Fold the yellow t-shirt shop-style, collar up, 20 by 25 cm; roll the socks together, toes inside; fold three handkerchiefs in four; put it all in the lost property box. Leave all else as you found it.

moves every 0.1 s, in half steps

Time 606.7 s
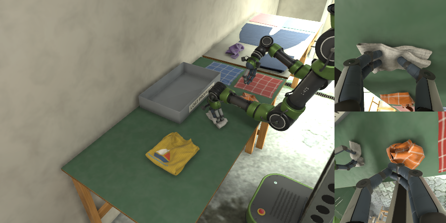C538 R607710583480597484576526560000t500495644i512503646m488504646e690684544 L559745543519598494464512592033t500524645i512475646m488474646e614681466

L506508497484502516500
L506508497488502514500
L503508496
hold
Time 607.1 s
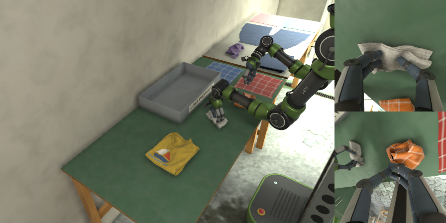C538 R607710583480597484576526560000t500495644i512503646m488504646e690684544 L560745543512599488464516592033t500524645i512475646m488474646e615681467

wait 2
Lt500497500i500503500m500504500
L503508492t500493498i500506499m500507499
L503508490t500489497i500510498m500511498
L505508489t500489497i500510498m500511498
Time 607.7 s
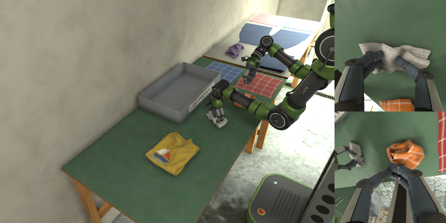C538 R607710583480597484576526560000t500495644i512503646m488504646e690684544 L560745542512598487464516592024t500519644i512479646m488478645e615681467

L505506489i500508498
L505506489t500494498i500507498m500509499
L505506489t500495499i500506499m500508499
L505506489m500508499
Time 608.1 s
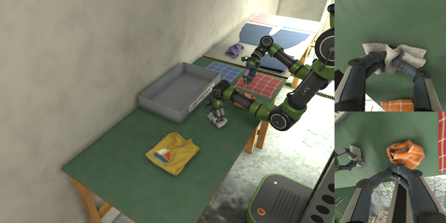C538 R607710583480597484576526560000t500495644i512503646m488504646e690684544 L560745541512598487464516592011t500512642i512485644m488483644e616681466

L505506489t500495499i500505499
L505506489i500505499m500507499
Lt500494498i500505499m500507499
L505506491
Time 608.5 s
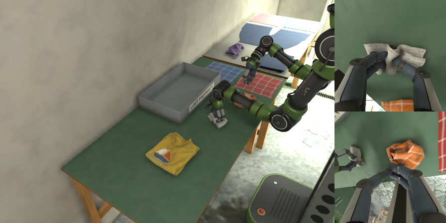C538 R607710583480597484576526560000t500495644i512503646m488504646e690684544 L561745540512599488464516592009t500512643i512487644m488486644e616681465

Li500505499
Lm500506499
L503508494
Lt500493498m500506499
hold
Li500505499
hold
Lt500492497m500506498
Lm500507498
Li500506498
L503504494
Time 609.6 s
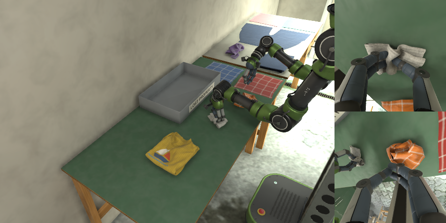C538 R607710583480597484576526560000t500495644i512503646m488504646e690684544 L561745540512599488464516592007t500512643i512488645m488487644e617682465

L503496494
L503486494
L503476496
L503468494502502502500
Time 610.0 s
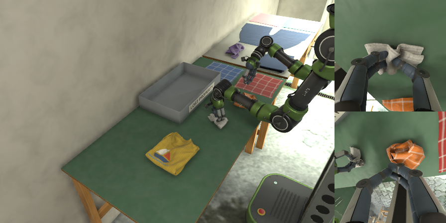C538 R607710583480597484576526560000t500495644i512503646m488504646e690684544 L561742539512599488464516592007t500511643i512488645m488488645e617682464

L503460490502510504500
L502456484505516505500
L502454482503520506500
L503454479505520507500
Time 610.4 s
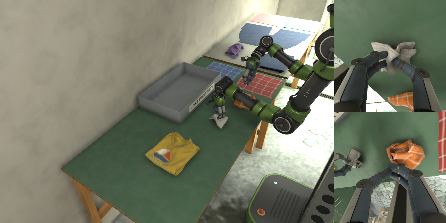C538 R607710583480597484576526560000t500495644i512503646m488504646e690684544 L561736537508599489471513595006t500511643i512488645m488488645e619682462

L504454481503522508500
L503454479505522507500
L503454479503522508500
L502462482503518506500
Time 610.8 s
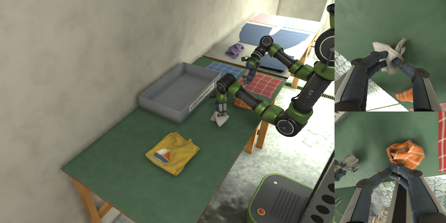C538 R607710583480597484576526560000t500495644i512503646m488504646e690684544 L561728534502600491482510598006t500511643i512488645m488488645e621683459

hold
hold
hold
hold
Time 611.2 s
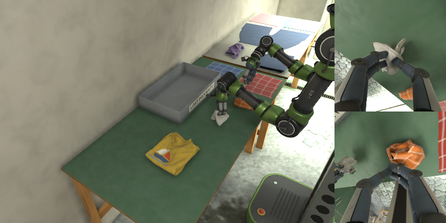C538 R607710583480597484576526560000t500495644i512503646m488504646e690684544 L561726533501600491485509599006t500511643i512488645m488488645e621683459

hold
hold
hold
hold
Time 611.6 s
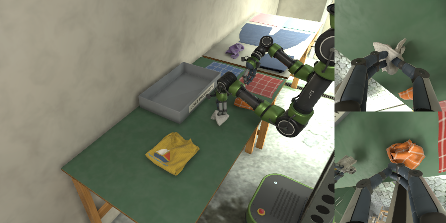C538 R607710583480597484576526560000t500495644i512503646m488504646e690684544 L561726533501600491485509598006t500511643i512488645m488488645e621683459

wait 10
R515492510502500500500 L496498486492508501500
R531484524504500498500 L492498473484514500500
R545478535 L487498463476520501500
R549476538503500496500 L487500463472522502500
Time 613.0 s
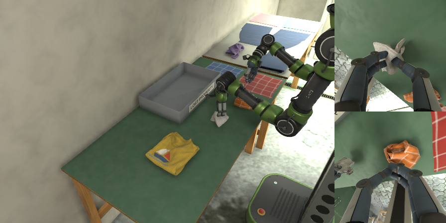C538 R611708586480597485576525560000t500495644i512503646m488504646e690684544 L560726530500599484491516598006t500511643i512488645m488488645e620683460

R549476538 L488500467472524502500
R550476540503500496500 L488502471472524502500
R550476540503500496500 L491502475472524502500
R547476538 L491502479472524502500
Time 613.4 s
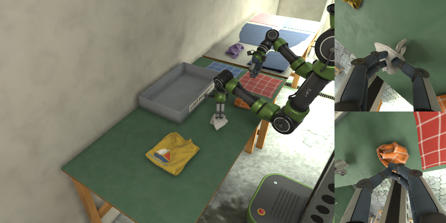C538 R619704593482597486576522561000t500495644i512503646m488504646e690684546 L557727525496595469504531595006t500511643i512488645m488488645e617682463

R536482526 L494502483472524502500
R520490514502500498500 L494502487472522502500
R508496503 L497502490472522502500
L499504494472522502500
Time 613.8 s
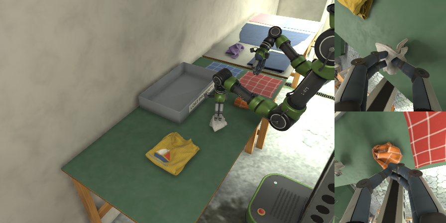C538 R623702596483598487577521561000t500495644i512503646m488504646e690684547 L556727522490589455515546588005t500510643i512488645m488488645e615681467

L502508500470520504500
L502516504471518506500
L505522509471516508500m500506498
L506528513471516508500
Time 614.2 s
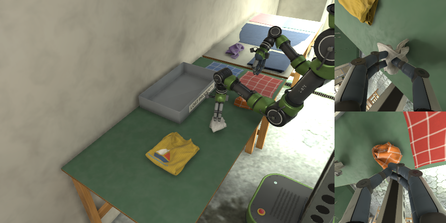C538 R623702596484598487577521561000t500495644i512503646m488504646e690684547 L556729522482580443523560577005t500510643i512488645m488488645e614679472

L506530515471514510500t500493498
L506532517473514510500
L506530517477510507500i500507498
L507526519483506506500m500507498
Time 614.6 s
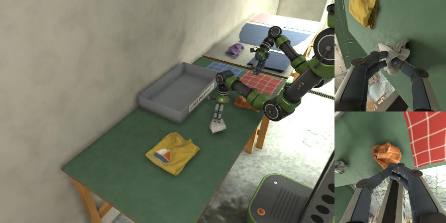C538 R623702596484598487577521561000t500495644i512503646m488504646e690684547 L557734525474569432525573564005t500509643i512487646m488488645e613677478

L509524519487502506500t500493497
L509522521489500506500i500508497
L509522521488500504500m500508497
L509520519490500503500
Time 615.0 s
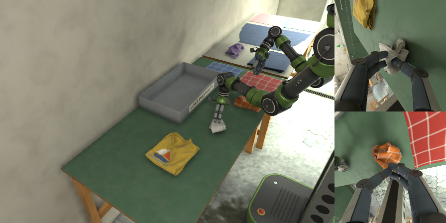C538 R623702596484598487577521561000t500495644i512503646m488504646e690684547 L558738528471562427523578558004t500509643i512488646m488488646e611674484

L509518519492500503500
L508518515
L506516515496500502500
L507516511
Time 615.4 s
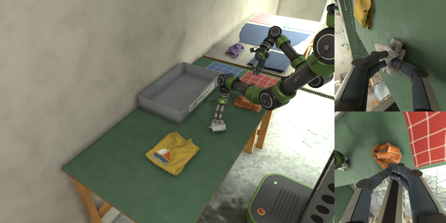C538 R623702596484598487577521561000t500495644i512503646m488504646e690684547 L559741531471559425522581555004t500509643i512488646m488488646e610672489

L505510507
hold
L502502500
hold
hold
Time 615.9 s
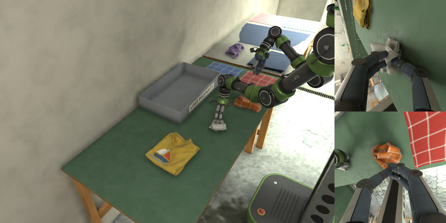C538 R623702596484598487577521561000t500495644i512503646m488504646e690684547 L560743533470559425521581555004t500509643i512488646m488488646e610671491

hold
hold
hold
L498498496
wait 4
L499484492
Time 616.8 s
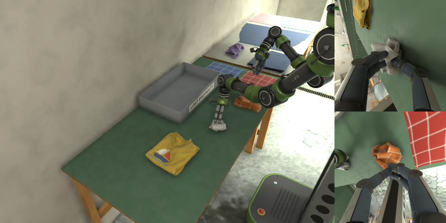C538 R623702596484598487577521561000t500495644i512503646m488504646e690684547 L559743533470559425521581555004t500509643i512488646m488488646e610671491

L496468484
L493456475
R501496496 L490454469
L487458463
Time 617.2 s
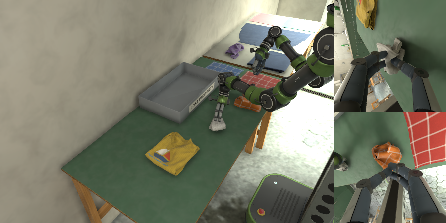C538 R623702596484598487577521561000t500495644i512503646m488504646e690684547 L558737530470559425521581555004t500509643i512488646m488489646e611673487

L487462459
L484466456
L484468452
L479470448
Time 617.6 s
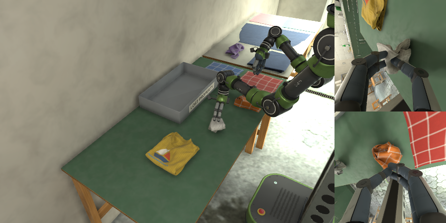C538 R623702596484598487577521561000t500495644i512503646m488504646e690684547 L556731523470559425522581555004t500509643i512488646m488489646e612676481

L479474446
L485482460
hold
hold
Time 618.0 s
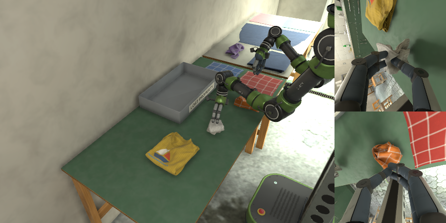C538 R623702596484598487577521561000t500495644i512503646m488504646e690684547 L553728517470559425521581555004t500509643i512488646m488489646e613678477

hold
hold
hold
hold
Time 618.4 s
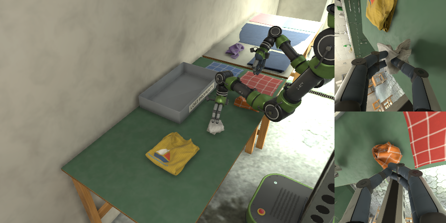C538 R623702596484598487577521561000t500495644i512503646m488504646e690684547 L553728517470559425521581555004t500509643i512488646m488489646e613678477

hold
hold
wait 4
L500506498
L502516498
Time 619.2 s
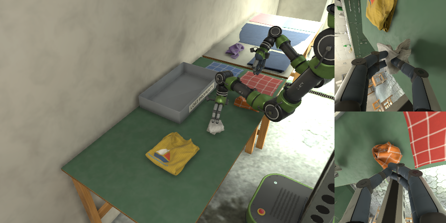C538 R623702596484598487577521561000t500495644i512503646m488504646e690684547 L553728517470559425521581555004t500509643i512488646m488489646e613678477

L505522505
L508524517
L512522531
L518520542
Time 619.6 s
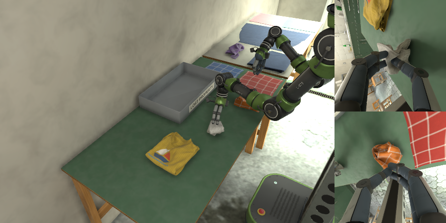C538 R623702596484598487577521561000t500495644i512503646m488504646e690684547 L554732519470558424521581554004t500509643i512488646m488489646e612677478

L520518548
L521518550
L521518550
L520520548
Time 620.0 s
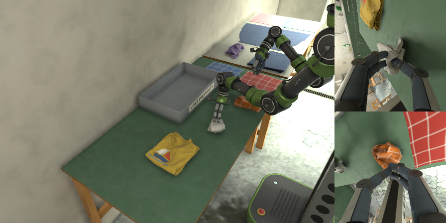C538 R623702596484598487577521561000t500495644i512503646m488504646e690684547 L557735527470558424521581554004t500509643i512488646m488489646e611674485

L520520546
L518520542
L517520538
L515518534
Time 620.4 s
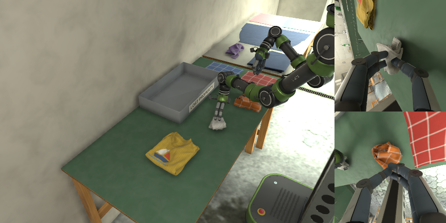C538 R623702596484598487577521561000t500495644i512503646m488504646e690684547 L560739534470558424521581554004t500509643i512488646m488489646e610670492

L514518532
L512516529
L511512525
L509510519
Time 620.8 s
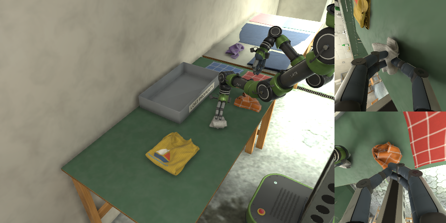C538 R623702596484598487577521561000t500495644i512503646m488504646e690684547 L562742540470558424521581554004t500509643i512488646m488489646e609666498

hold
L502502504
hold
hold
hold
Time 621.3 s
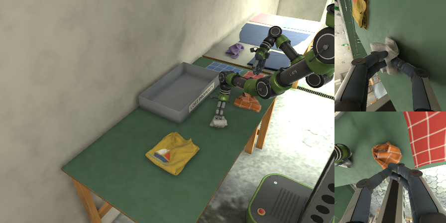C538 R623702596484598487577521561000t500495644i512503646m488504646e690684547 L562743541470559425521581555004t500509643i512488646m488489646e608665500

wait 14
L502500500502500500500t500495498i500506498m500506498
L502502504506500497500t500505501i500497500m500497500
L504502503511500494500t500517503i500486501m500485501
L502498502521500491500t500522503i500482501m500481501
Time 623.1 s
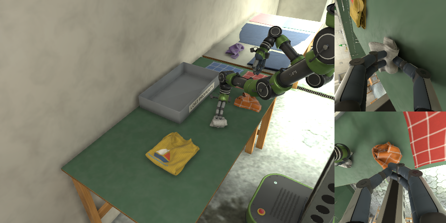C538 R623702596484598487577521561000t500495644i512503646m488504646e690684547 L563743542471562427523579557020t500518645i512481647m488481646e609665499

L502496500529500490500t500519501i500484500m500483500
L502496500537500487500i500491500m500491500
L502498500538500485500t500511501
L502498498540500485500t500510501i500499500
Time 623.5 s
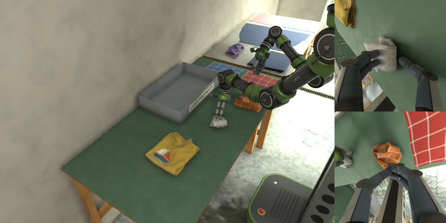C538 R623702596484598487577521561000t500495644i512503646m488504646e690684547 L563743543476577440528564571042t500528644i512469647m488469646e610671490

L502500498540500485500t500510501
L501500496540500485500t500510501
L501502496540500485500t500509501
L499502494540500485500t500508501
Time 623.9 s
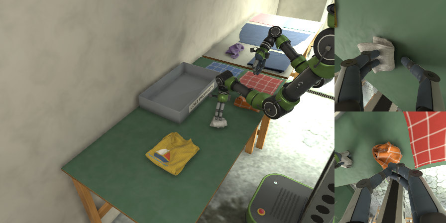C538 R623702596484598487577521561000t500495644i512503646m488504646e690684547 L563743543484590459533544584048t500534645i512469647m488469647e612677480

L499502494540500485500t500506501
L499502494542500484500
L499502492542500484500t500502501
L499502492540500485500t500496500
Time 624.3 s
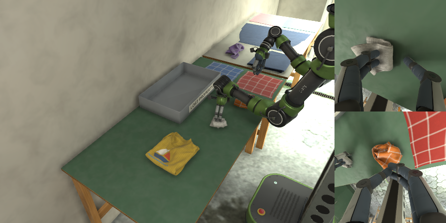C538 R623702596484598487577521561000t500495644i512503646m488504646e690684547 L563743543492598481536521591053t500539646i512469647m488469647e614680471

L499502492538500485500t500494500
L499502494537500487500
L499504494525500491500
Lt500498500
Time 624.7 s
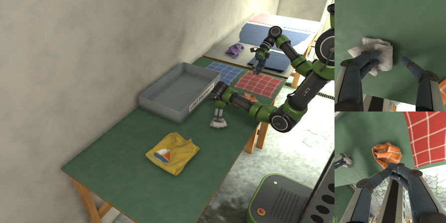C538 R623702596484598487577521561000t500495644i512503646m488504646e690684547 L563743543499600498536502593047t500533646i512469647m488469646e616682464

L502506498506500497500
R500500500 L502506498m500501501
hold
L502506498
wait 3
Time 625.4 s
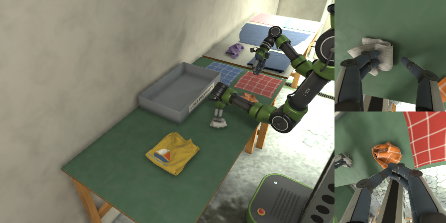C538 R623702596484598487577521561000t500495644i512503646m488504646e690684547 L563743543499600499536501593046t500532646i512469647m488469646e616682464

hold
hold
Lm500500501
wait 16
Lm500501502
hold
hold
hold
L502502498
L502496498m500500501
L502490498m500500499
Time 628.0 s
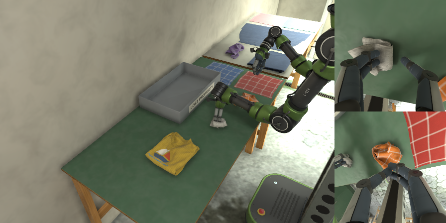C538 R623702596484598487577521561000t500495644i512503646m488504646e690684547 L563742543499600499536501593046t500532646i512469647m488469648e616682464

L502484498
L502478498
L502470498
L502464498m500499500
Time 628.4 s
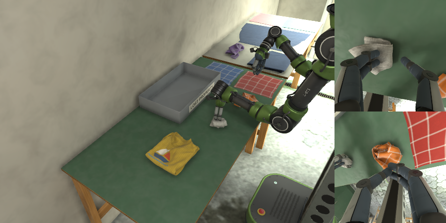C538 R623702596484598487577521561000t500495644i512503646m488504646e690684547 L563740543500600500536500593046t500532646i512469647m488470647e616682464

L502458500
L502450500
L502440500
L502428498
